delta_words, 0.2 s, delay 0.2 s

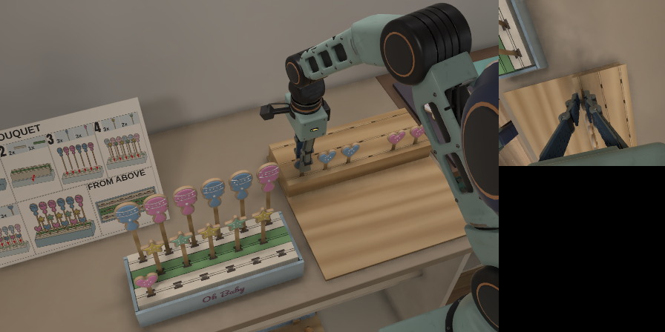R 90 986 854, 1 100 1, -32 -1 95, 12. Base. Camera 1095, -3 76 65, 100 3 0

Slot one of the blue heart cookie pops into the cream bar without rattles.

R up 3 close 5 B500500500
